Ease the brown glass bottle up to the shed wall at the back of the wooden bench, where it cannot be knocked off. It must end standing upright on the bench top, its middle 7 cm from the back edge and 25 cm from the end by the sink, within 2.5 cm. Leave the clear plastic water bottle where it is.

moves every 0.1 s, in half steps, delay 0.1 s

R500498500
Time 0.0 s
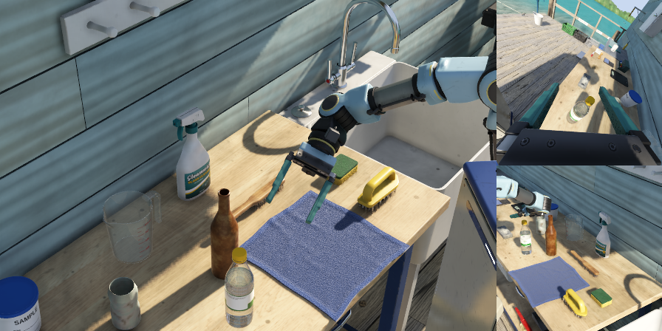C539 R521758534454543422412469535080e624689552

R498500504500504497500
R493500508501510494500
R490500513499516493500
R484502518500522490500
R480502523502528486500
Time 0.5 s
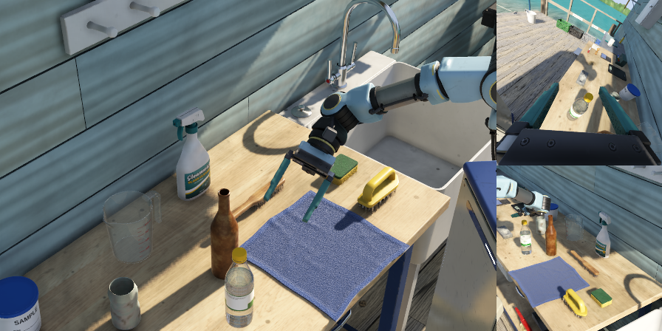C539 R519759536448546428414474545080e626689551

R479502525502530483500
R479502525500532484500
R477502526500532484500
R480500526502532483500
R480500526502532483500
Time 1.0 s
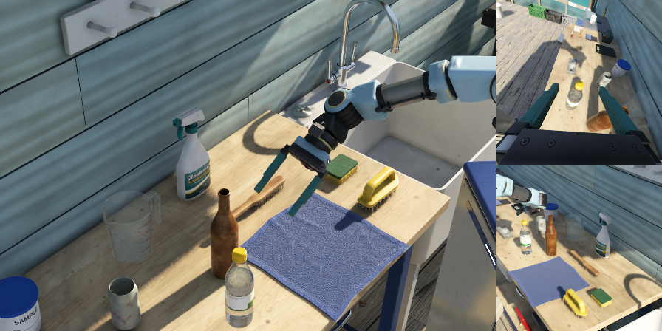C539 R513760543438556445428486568080e630688550

R481500528502532483500
R481502528502532483500
R480502526500532484500
R480502526500532484500
R481502528502532483500
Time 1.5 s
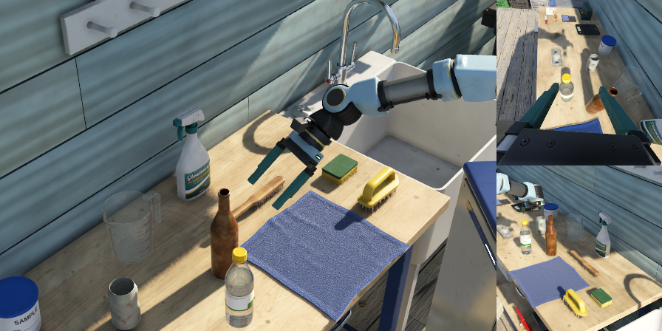C539 R507760551434566465450495586080e631688549

R483502526502532483500
R481502528500532484500
R481504528500532484500
R483508526500532484500
R483508524502532483500
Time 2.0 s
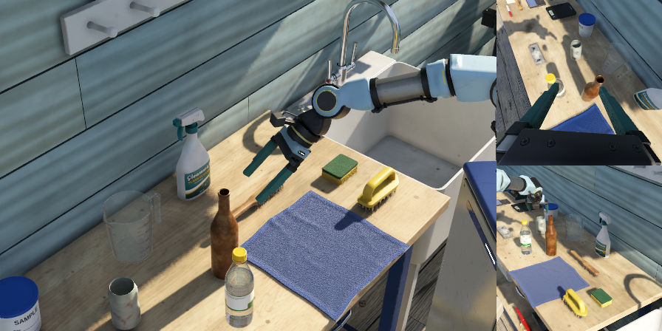C539 R502762558437576485477500597080e626689548

R483508524502532483500
R483510524500532484500
R485512522502530486500
R487510516501526489500
R491510512500522490500
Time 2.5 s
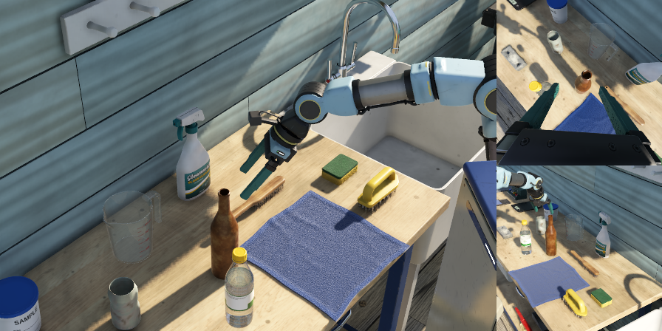C539 R498765564447585502504501600080e618691547

R495508509501516492500e474508477
R495504507501510494500e481506472
R497500500500506497500e490504480
Re495502491
R501498502
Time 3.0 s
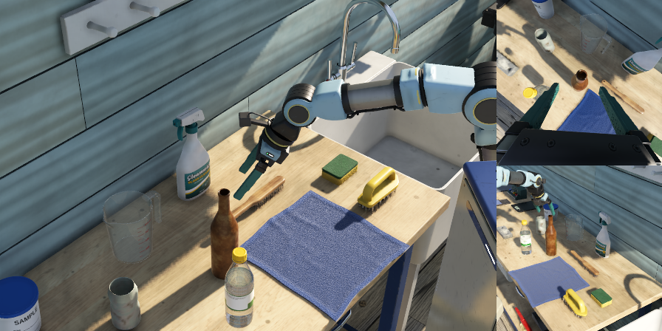C539 R496766565451587507514500599080e613692542

hold
hold
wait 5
R491520505
R478542507499500498500e465510504
R465564507e448518505
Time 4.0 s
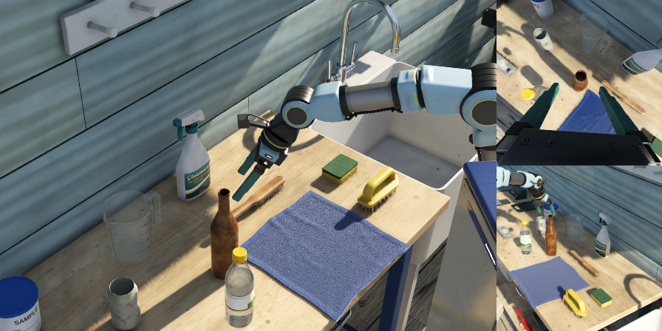C539 R494770566452587506513500599080e610693542

R461572508499502498488e441524503
R465568507
R472552507500500500480
R481536502
R488524501
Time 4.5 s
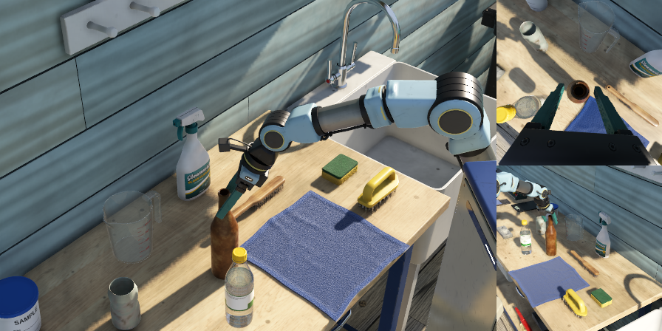C539 R485786568453588506514500599054e597699543

R496510501500500500500
hold
hold
R501498502500500500460
R501498502500500500460
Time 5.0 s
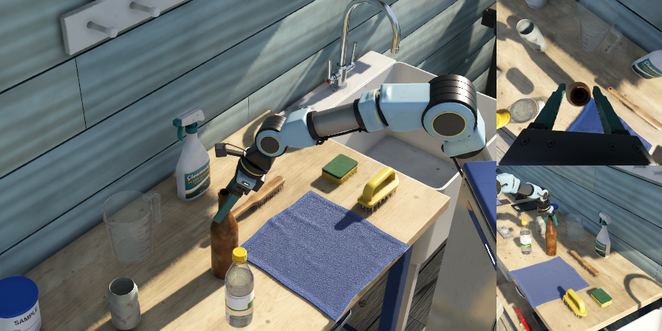C539 R485788568453588506514500599052e596699543

R501498502500500500460
R502498499500500500460
R502498499500500500466
hold
R501496502
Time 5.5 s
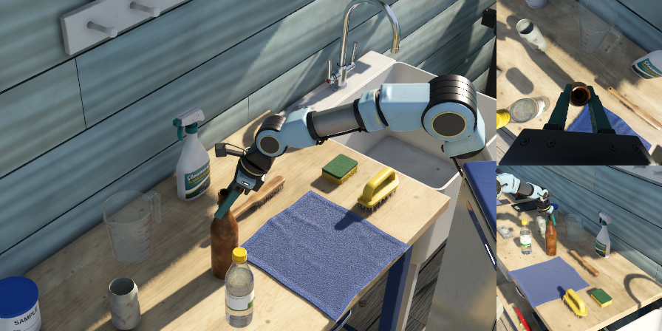C539 R485788568453588507514500599029e596699543

R501484502
R500466500
R500446500
R502434499
R503442500
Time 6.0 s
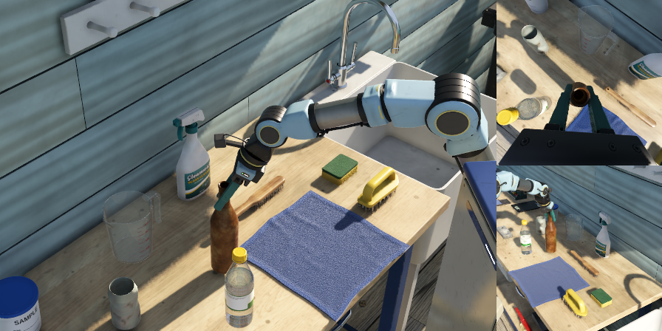C539 R485778568453588506514500599028e599698543

R501456502
R500476500
hold
hold
hold
R509496521500504500500
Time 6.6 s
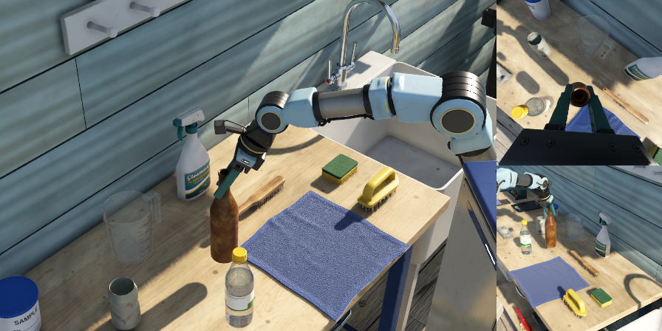C539 R485773568453588506514500599028e600697543

R516496543500506500500
R524496565500510500500
R528498580500514500500
R530498596500514500500
R529496605500516500500
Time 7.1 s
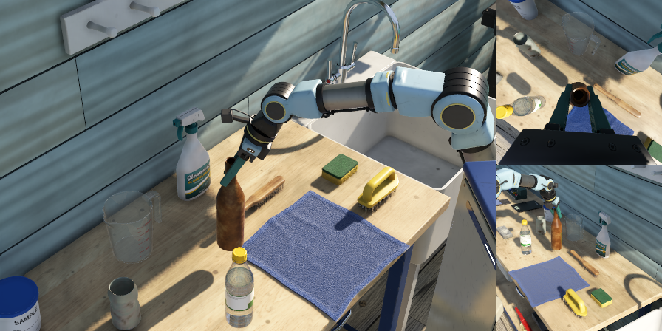C539 R490773583454588510522500597028e602697547

R526496607500516500500
R520498606500516500500
R517498609501516502500
R514498608503516500500
R511496608502516499500
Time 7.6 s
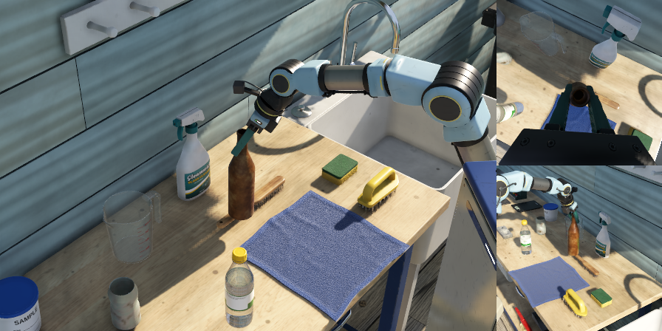C539 R496773612455588517537500593028e598699555

R509498608500518500500
R504496609501518502500
R500496607501516502500
R496498608500516500500
R491498609500516500500
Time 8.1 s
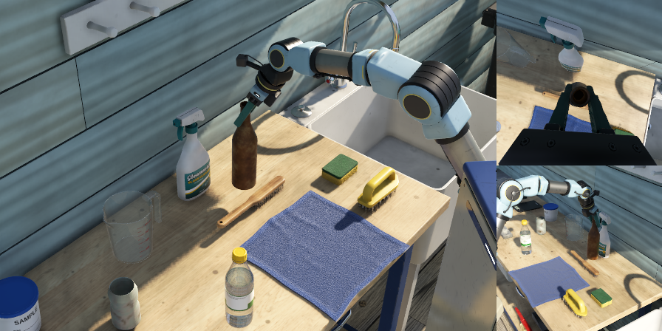C539 R497773642459588524551500586028e588708568

R487498607501516502500
R485500606501516502500
R483508605503516500500
R480518600501516502500
R479530583501512502500
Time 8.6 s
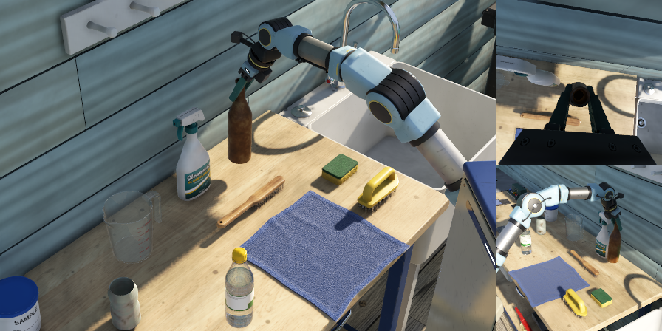C539 R493775671464588530563500578028e576727588

R484540564501508502500
R488540537
R496536518
R500528503
R502518499
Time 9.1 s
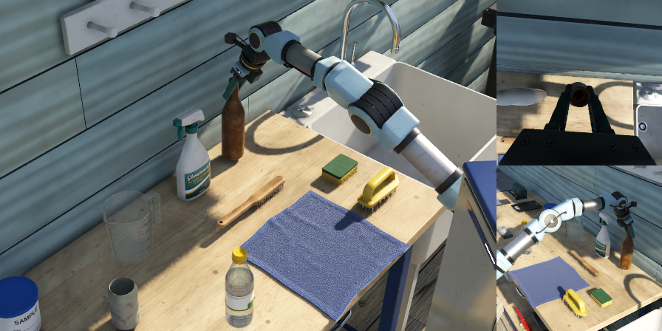C539 R490786683464588532567500574028e573738596

R503508498
R502512499499500498500
hold
hold
hold
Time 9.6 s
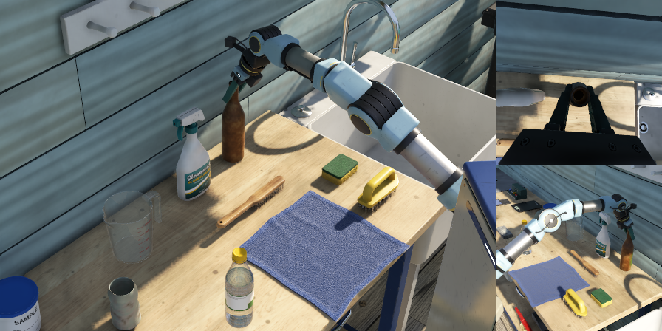C539 R490787683464588532567500574028e573738596

R502496499500500500500
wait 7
R502498499500500500516
hold
hold
hold
R503496498500500500536
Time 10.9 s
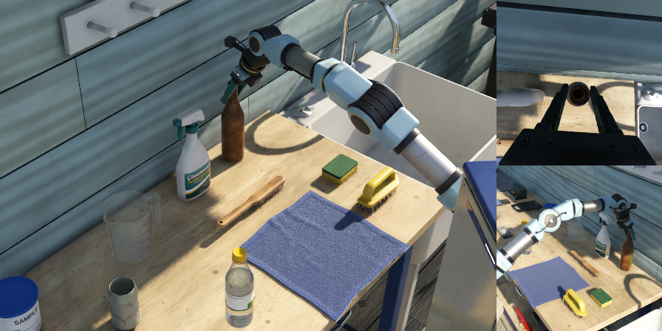C539 R490787683464588532567500574044e573738596

R508490494499500498500
R516476488
R524450479
R532424472
R536412469
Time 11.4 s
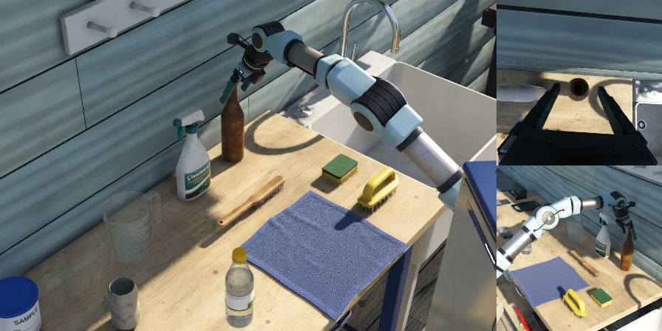C539 R494780680465588532567500574080e576730591

R536412469
R532426472
R524446481
R516466488
R508478494
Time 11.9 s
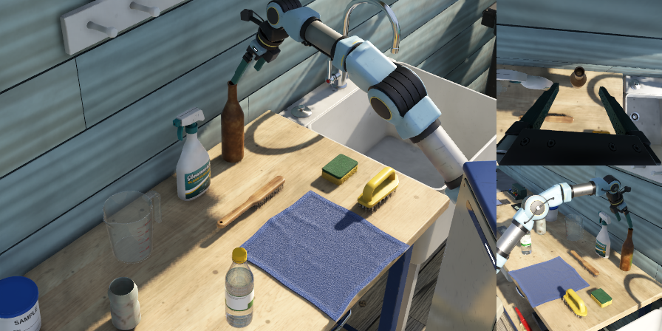C539 R501761673465588532567500574080e582720585

R505490496
hold
hold
hold
hold
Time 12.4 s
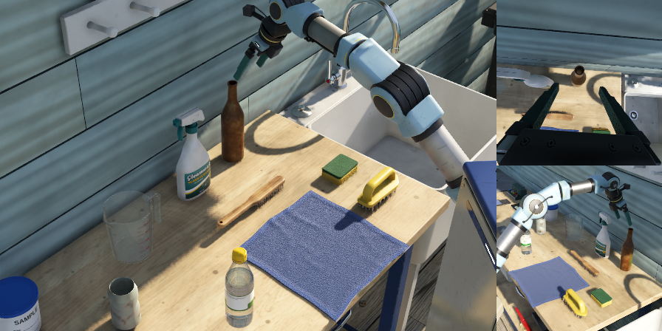C539 R502759673465588532567500574080e582719585

hold
hold
hold
hold
hold
